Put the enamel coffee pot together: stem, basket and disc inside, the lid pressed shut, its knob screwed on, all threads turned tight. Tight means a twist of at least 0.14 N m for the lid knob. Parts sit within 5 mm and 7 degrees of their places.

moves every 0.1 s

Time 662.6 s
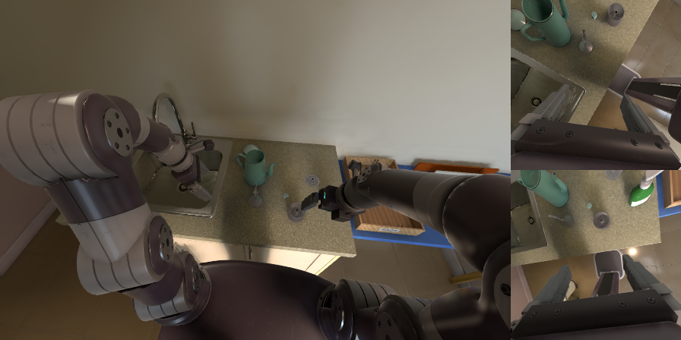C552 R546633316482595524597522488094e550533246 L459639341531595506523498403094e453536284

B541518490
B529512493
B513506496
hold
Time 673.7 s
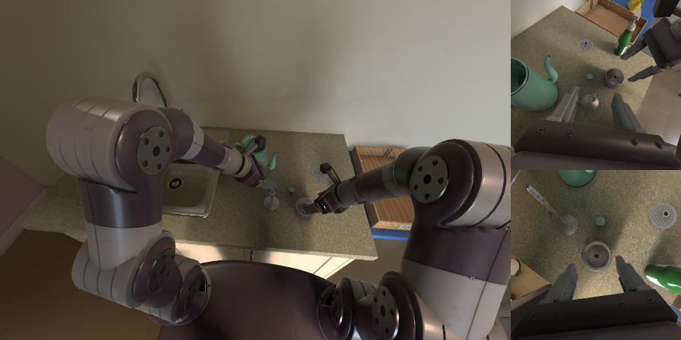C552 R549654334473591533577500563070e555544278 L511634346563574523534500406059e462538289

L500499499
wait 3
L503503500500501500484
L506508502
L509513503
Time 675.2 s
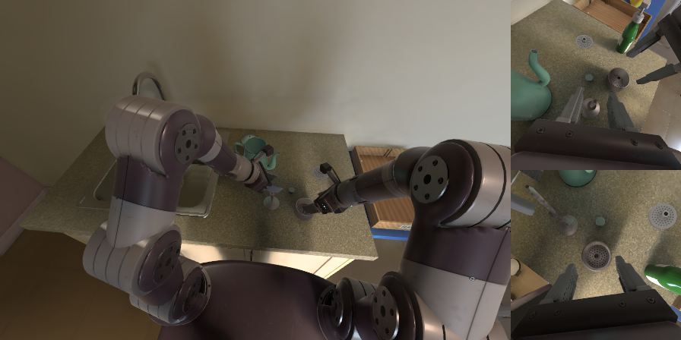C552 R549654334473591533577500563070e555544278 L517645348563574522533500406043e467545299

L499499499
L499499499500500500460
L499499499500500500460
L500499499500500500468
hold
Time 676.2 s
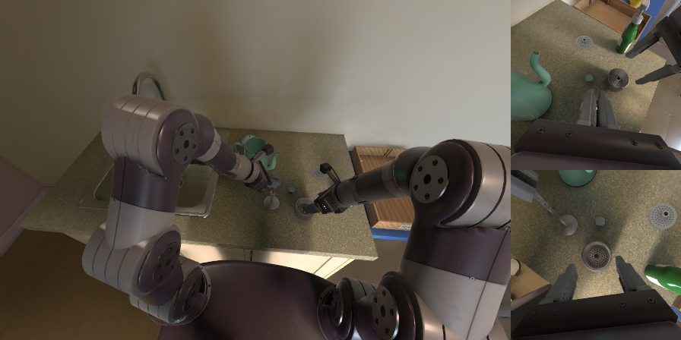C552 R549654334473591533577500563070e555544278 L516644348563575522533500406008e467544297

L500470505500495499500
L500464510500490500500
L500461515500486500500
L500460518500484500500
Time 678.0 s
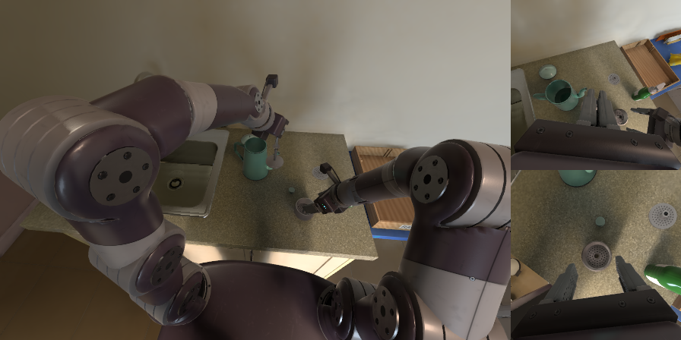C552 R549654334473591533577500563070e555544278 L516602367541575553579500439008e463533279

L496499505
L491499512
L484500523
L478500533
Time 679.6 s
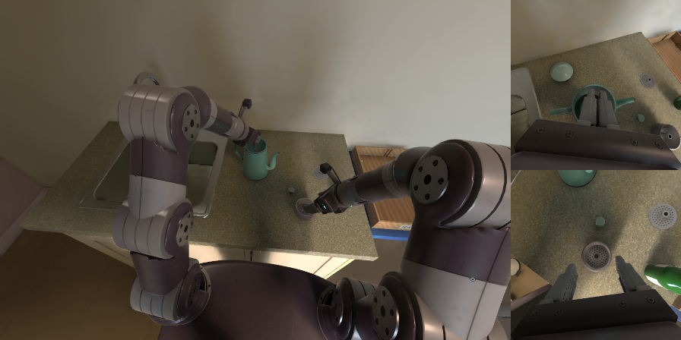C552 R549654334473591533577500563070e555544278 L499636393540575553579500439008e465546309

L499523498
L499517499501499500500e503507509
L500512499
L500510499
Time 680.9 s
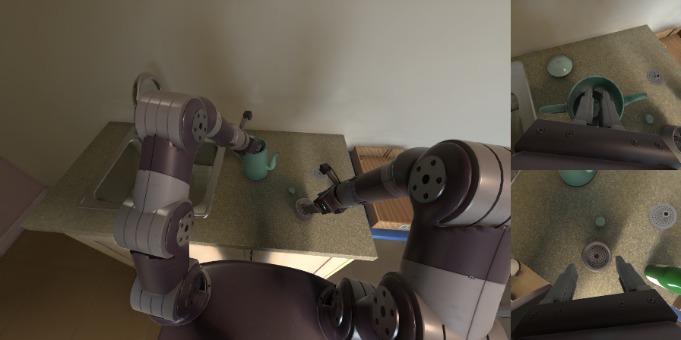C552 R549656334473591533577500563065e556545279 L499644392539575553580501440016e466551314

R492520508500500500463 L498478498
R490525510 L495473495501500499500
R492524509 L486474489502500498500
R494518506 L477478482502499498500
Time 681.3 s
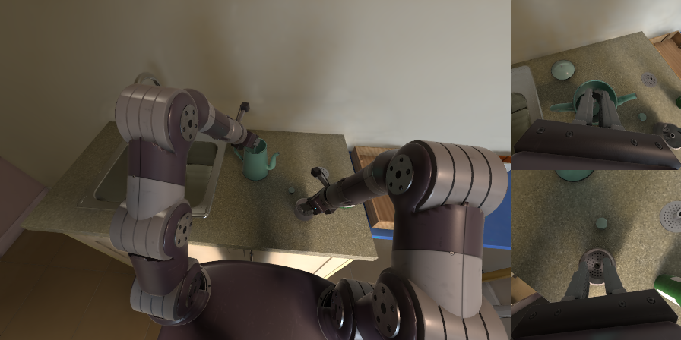C552 R546665338473591532577500563028e555552286 L497634390540574554580501440016e464545307

R495513503 L468486476503498497500
R497511502 L464494473504498497500
R499507501 L465503475504498497500
R500502500500500500472 L471510479503498497500
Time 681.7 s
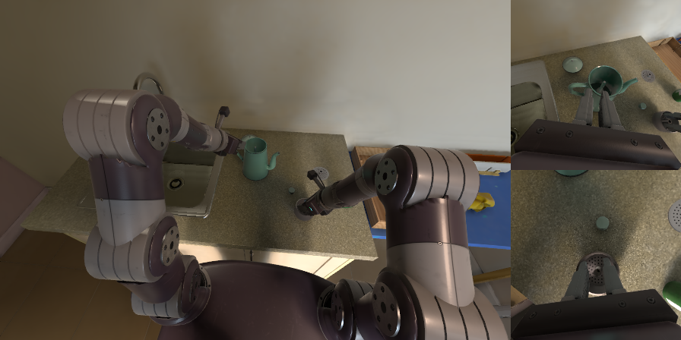C552 R545670340473591532577500563028e555556289 L483631381542569559581500442016e457541298

L479510485
R500499499 L487507490501499500500
L494503495
hold
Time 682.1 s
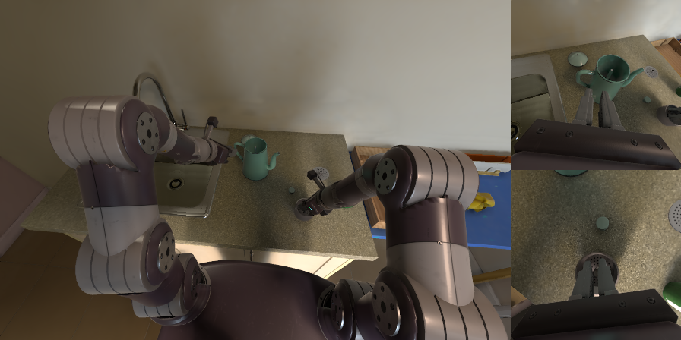C552 R545670340473591532577500563013e555556289 L477634376542567561582500443016e455542296

L499500499500500500500
R500498499
R499492499 L500499499
R498483501
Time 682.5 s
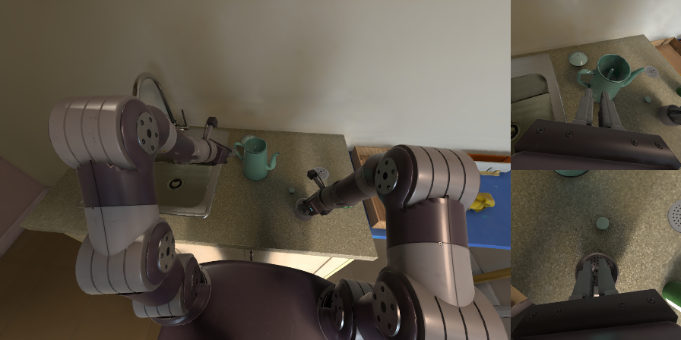C552 R544669340473591532577500563013e555555289 L477635376542567561582500443016e455542296

R493472507
R486462513
R479458520500500501500
R475458525
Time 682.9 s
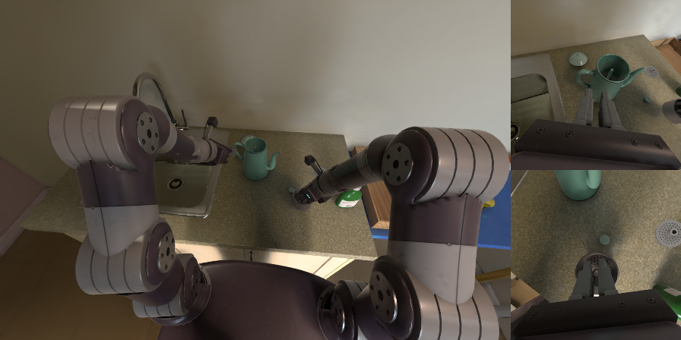C552 R539655345474591532578500563013e552545287 L477634376542567561582500443016e455542296

R473459527
R473458527
R473457527
R473458527501501501500
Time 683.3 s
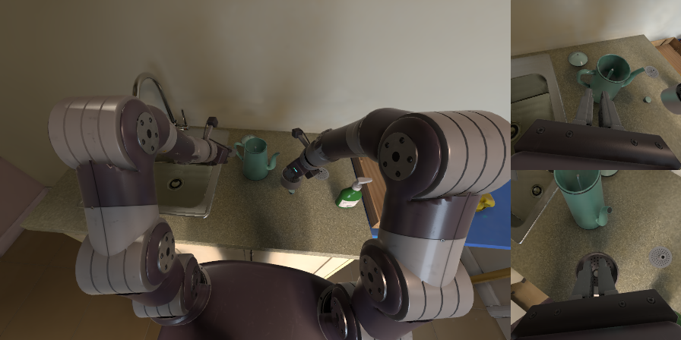C552 R528638357474591532577500563013e547540286 L477634376542567561582500443016e455542296

R472462528
R470468531
R468481533
R468495533
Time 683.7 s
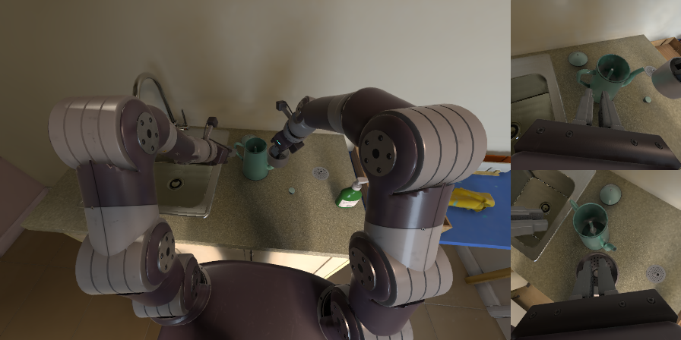C552 R516626371474591532578500563013e543542291 L477634376542567561582500443016e455542296

R475503524
R484505515
R494503505
R499501500
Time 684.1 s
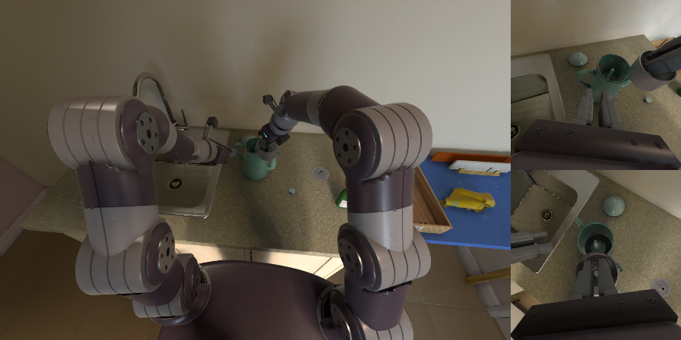C552 R509627378474591533578500563013e539546297 L477634376542567561582500443016e455542296

hold
hold
hold
R497500505
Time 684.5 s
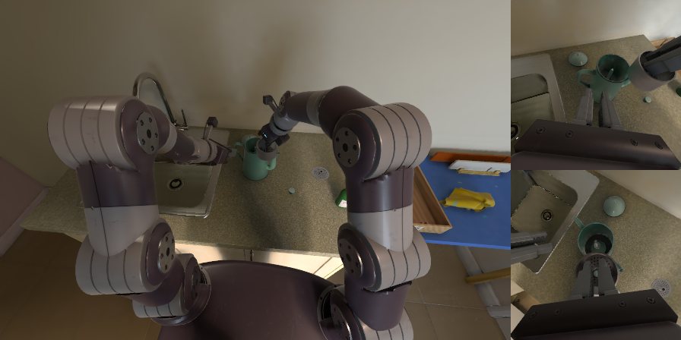C552 R509627378473591533578500563013e539546298 L477634376542567561582500443016e455542296

R491500512
R483501522
R478501529500501500500
R480504527
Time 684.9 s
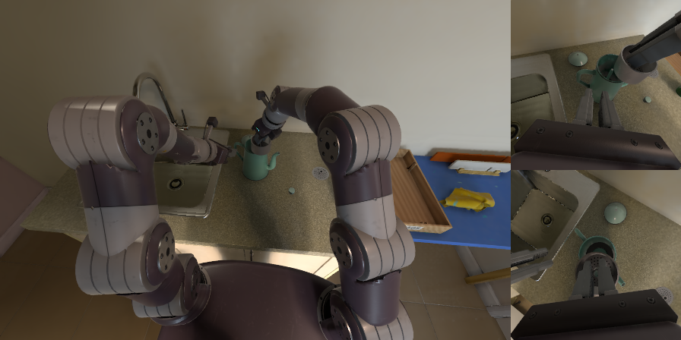C552 R502628387474591532578500562013e535553305 L477634376542567561582500443016e455542296

R486506519
R494508509
R499509501
R501508498
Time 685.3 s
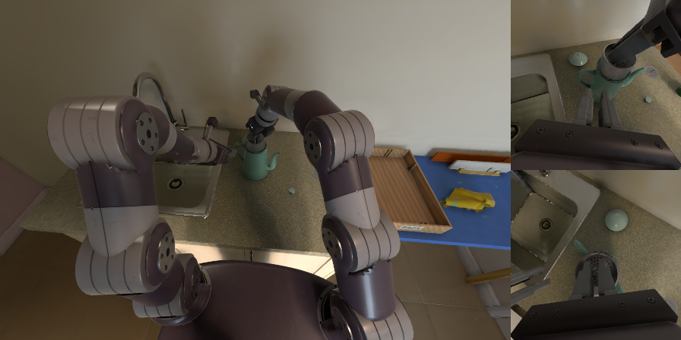C552 R499632392474591533579500562013e533558310 L477634376542567561582500443016e455542296

R501507498
R501506499
R500506499
R501505499
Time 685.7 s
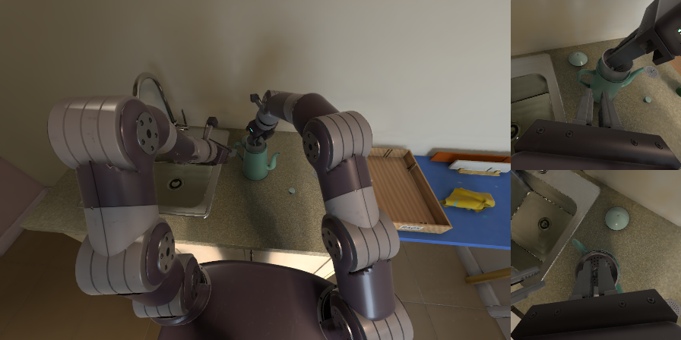C552 R499635392474591533579500562013e532559311 L477634376542567561582500443016e455542296

R501503498
hold
hold
hold
hold
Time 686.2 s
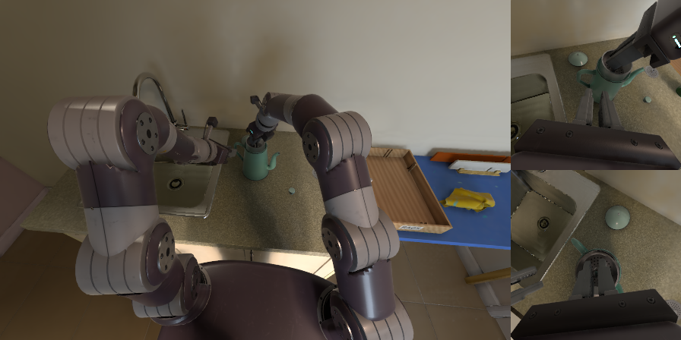C552 R499636392474591533579500562013e532559311 L477634376542567561582500443016e455542296

R500504499
R501511499
R501520499
R501525499
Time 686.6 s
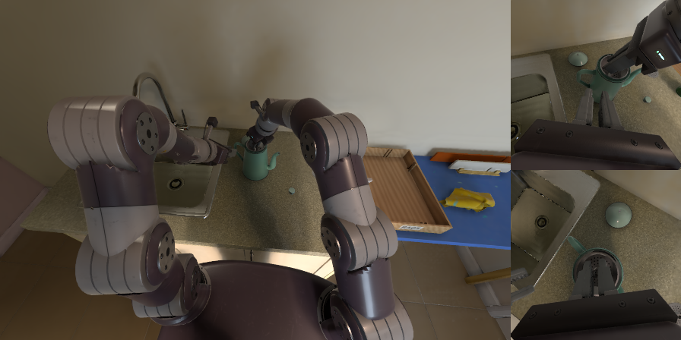C552 R499642392474591533579500562013e532561312 L477634376542567561582500443016e455542296

R501523499
R501517499
R501512498
R501508498
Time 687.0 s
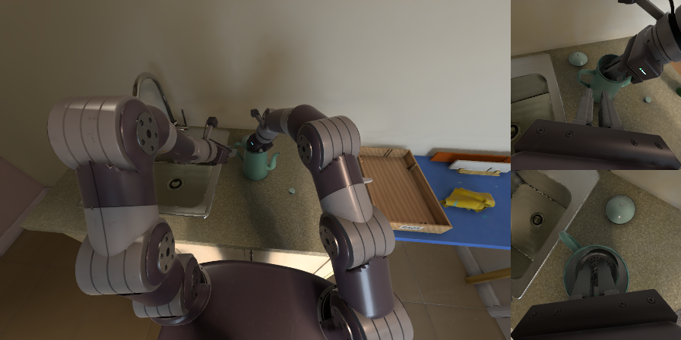C552 R499650392474591533579500562013e531564314 L477634376542567561582500443016e455542296

R500504499
R500501499500500500510
R501500498500500500507
R501499499
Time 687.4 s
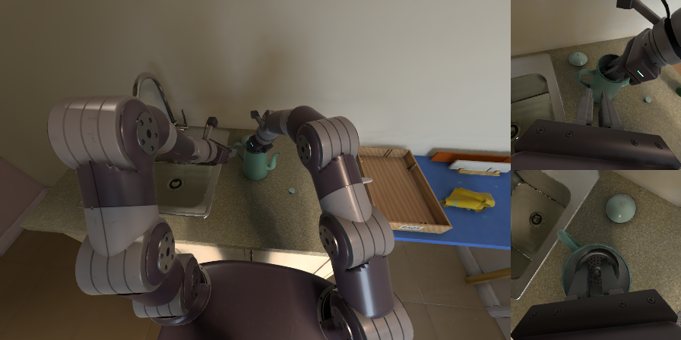C552 R499651392474591533579500562020e531565315 L477634376542567561582500443016e455542296

hold
hold
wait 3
R500492499
R501483498
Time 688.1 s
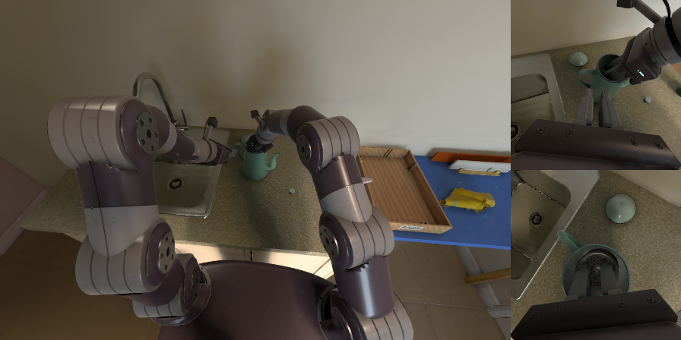C552 R499650392474591533579500562020e531564315 L477634376542567561582500443016e455542296

R501469498
R503458498
R510450499502501501500
R518449498503502502500 L502499498500500500540
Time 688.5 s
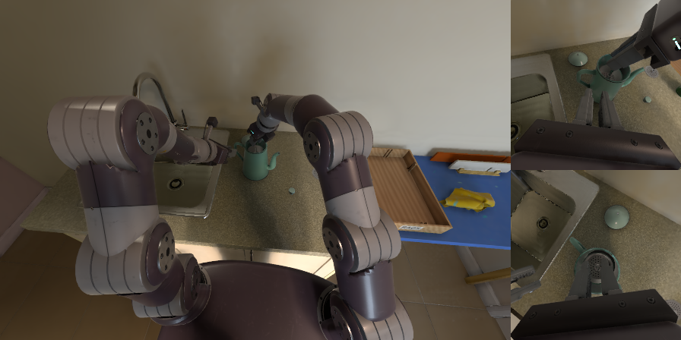C552 R500634392474590534579500561020e534558310 L477634376542567561582500443016e455542296

R524448497503503502500 L507499499500501500540
R526449497503503502500 L514498500500502500540
R527450498503503503500 L527497501499504501528
R527449498503503503500 L539495502499506501500
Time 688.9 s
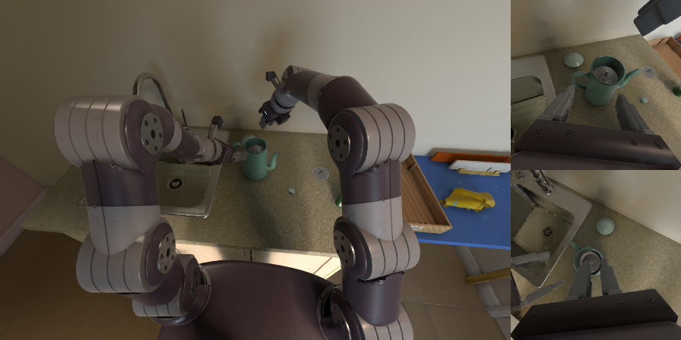C552 R510613392472587540582500558020e540549302 L483634376544568559581500441080e457542297

R528450496503503502500 L548494503499508501500
R529452493503503502500 L552494502498509501500
R533457486504503502500 L554494502498509501500
R536463480505503503500 L554494502499509501500
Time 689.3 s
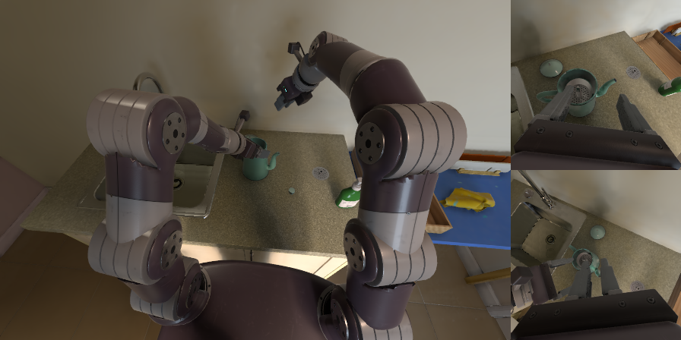C552 R523593389471584545584500554020e546543293 L504632378549570552573500432080e464542299

R538473471504503503500 L555494502499510501500
R540483465503503502500 L555494503499510501500
R539494461503504502500 L554495503499509501500
R536503459504504502500 L553498503499509501500
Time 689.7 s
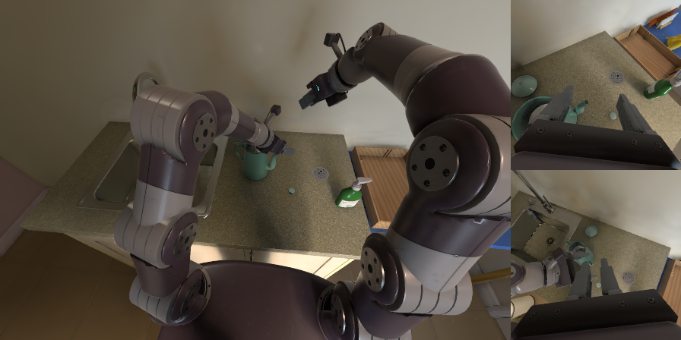C552 R539585376470580552587500550020e551535276 L526631380553572544563500423080e473545305

R531515458504503502500 L552504503498510501500
R526524459504503501500 L550512503498510502500
R519534463503504501500 L546522503499510502500
R512542467503504502500 L541530502500510501500
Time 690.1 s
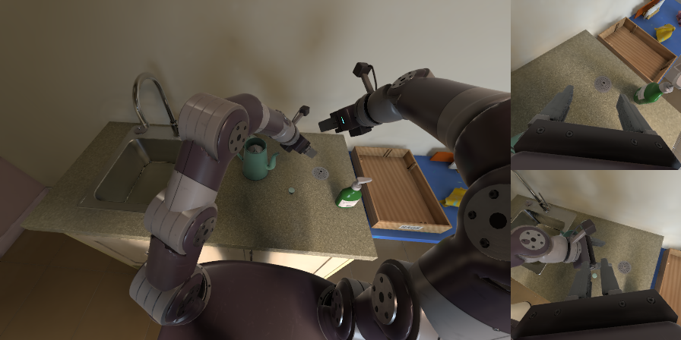C552 R549594360470575559589500546020e551533260 L547636382556575534552500415080e484553313

R505548470503503502500 L536537502500510501500
R501549472503503501500 L532540502499509501500
R500549474503503501500e501502500 L528539502499508501500
R500549473503503501500e503504506 L524534501500507501500
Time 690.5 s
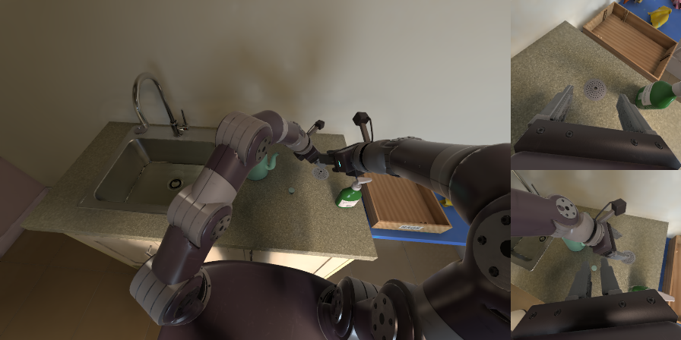C552 R551614348470570564591500542020e550534256 L561653383558577525540500408080e494568321

R501546474503503501500e504506511 L517525500500505501500
R500542477502503501500e505509512 L510515499500503500500e506514504
R500531483502502500500e505508512 L504506500
R499519489e504506509
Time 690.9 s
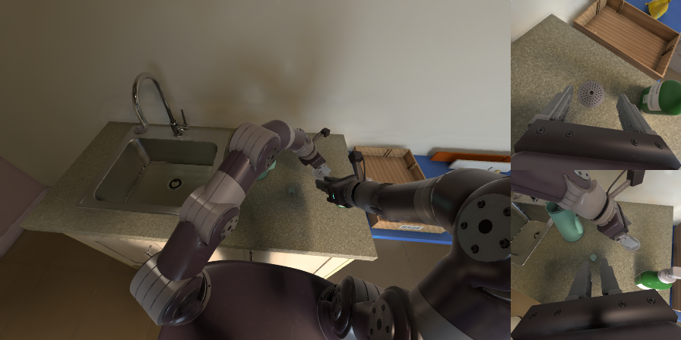C552 R551631339472567568592500538020e552537261 L566660383559578522535500406080e498576324

R499509494e502503505
R499502498500500500500e500501502
Re500500501
hold
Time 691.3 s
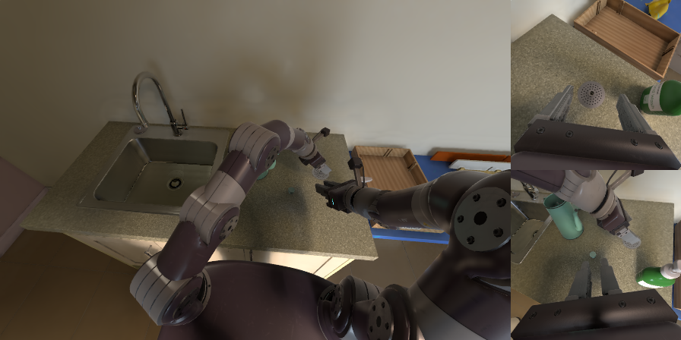C552 R551633338472567569593500538020e553537262 L567660383559578522535500406080e498576324

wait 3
R498499499 L498499499
R497499499
hold
hold
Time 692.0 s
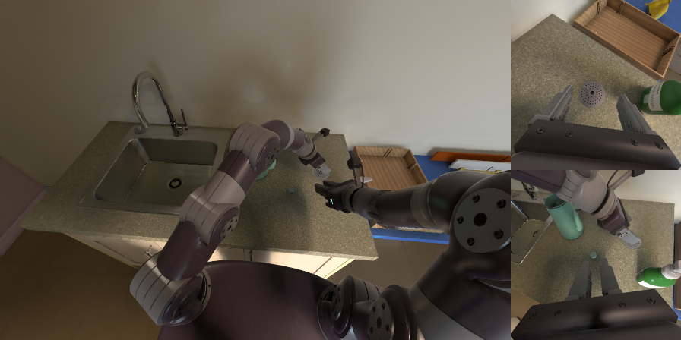C552 R551633338472567569593500538020e552537262 L566660383559578522535500406080e498575324

hold
L502505501500501500460
L505512503500501500460
R499499500 L509522506500500500467
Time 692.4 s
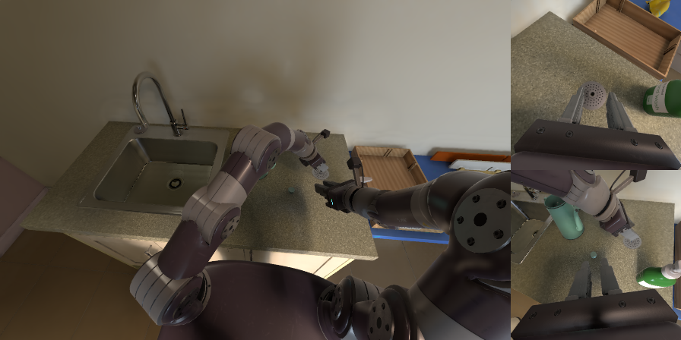C552 R551633338472567569593500538020e553537262 L568664384559578521535499406038e499578325

L511528507
L509526505501500500500
L507520503
L505514502
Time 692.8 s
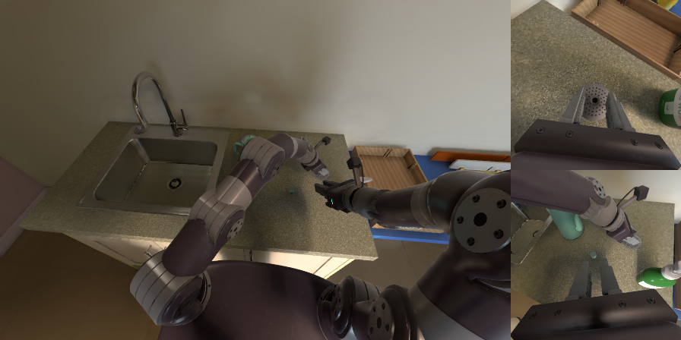C552 R551633338472567569593500538020e552537262 L572674386559578522535500406038e502589327

L503511501
L501506500
R499499499
hold
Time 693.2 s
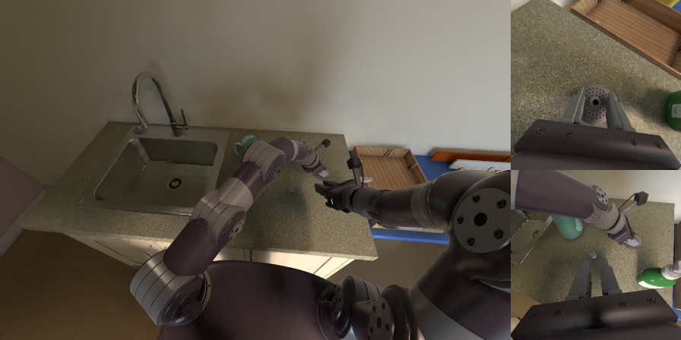C552 R551633338472567569593500538020e552537262 L573677387559578522535500406038e503593328

hold
hold
L499499499500500500462
hold
hold
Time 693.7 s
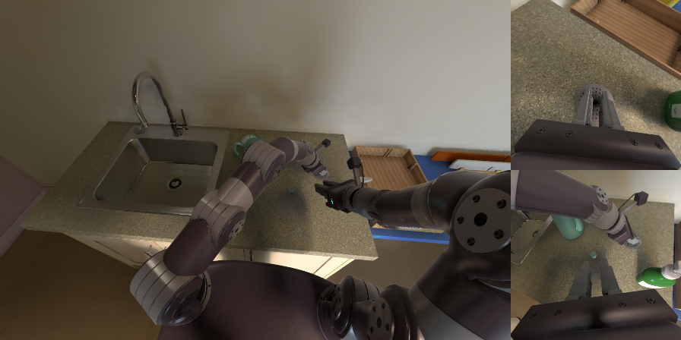C552 R551633338472567569593500538020e552537262 L573677387559578522535500406016e503593328

hold
L499494499
L498487499
L493475499500499500500
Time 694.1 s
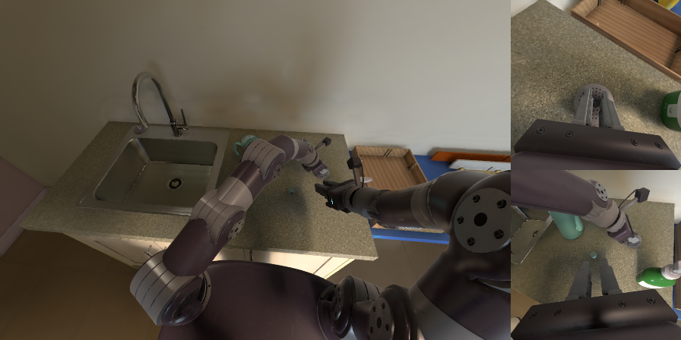C552 R551633338472567569593500538020e552537262 L572674387559578522535500406016e503591328

L484463497500497500500
L475456495500495500500
L468454494500494500500
L463454493499493500500
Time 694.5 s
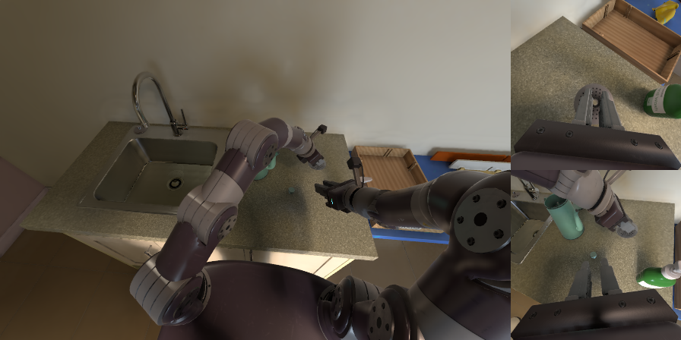C552 R551633338472567569592500538020e552537262 L562656385558577527542500409016e497574324

L462453493499492501500
L461455493499492501500
L460457493500493501500
L455462492500492500500
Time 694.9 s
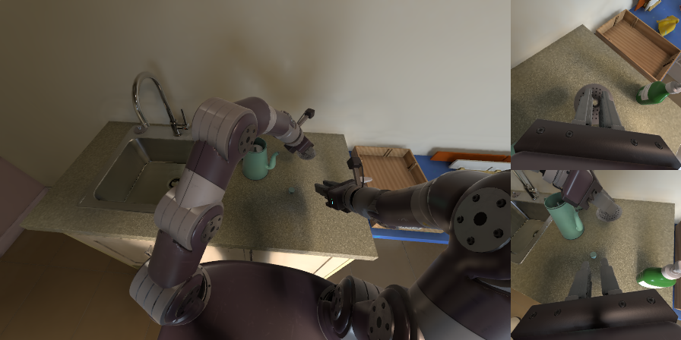C552 R551633338471567569592500538020e553537262 L546637383554577533552501414016e486556315

L450469491499492500500
L445481491499492501500
L442493490499492501500
L443502490500492501500
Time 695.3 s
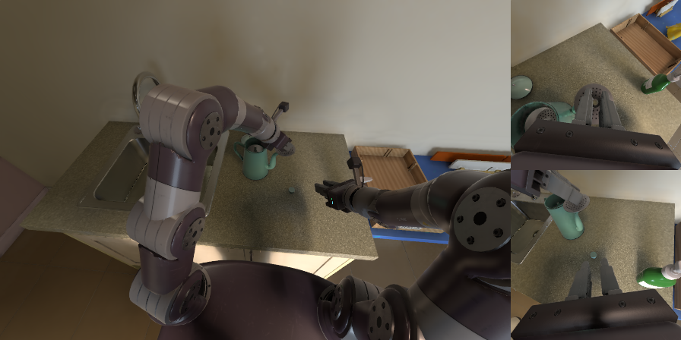C552 R551633338471567569592500538020e553537262 L524630379550577539561500421016e474545306

L446507490500492501500
L454508492500493501500
L468506494
L482504496499498500500
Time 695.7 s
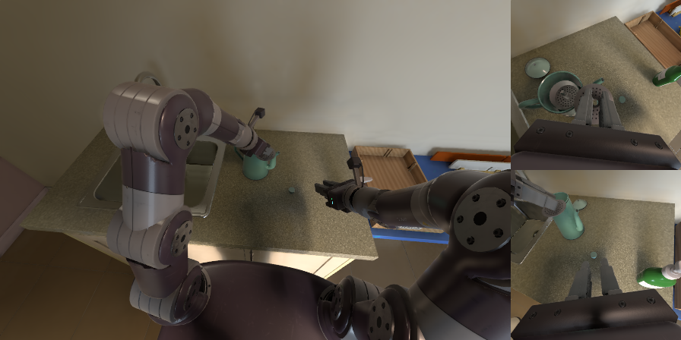C552 R551633338472567569592500538020e553537262 L508633377547577543567500426016e467542302

L492502498
hold
hold
L500499499
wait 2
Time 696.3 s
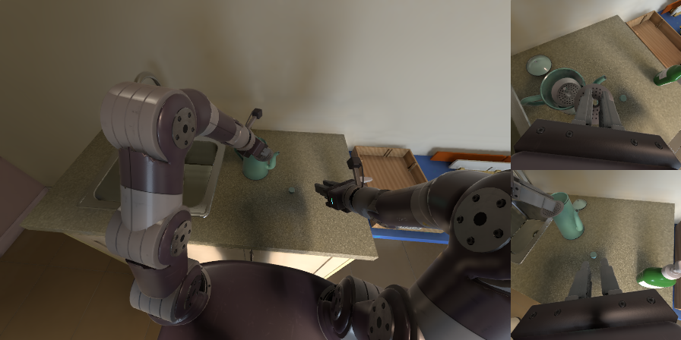C552 R551633338472567569593500538020e553537262 L507633376547578542568499426016e466542302

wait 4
L497500505
L493500514
L488500526
L484500534
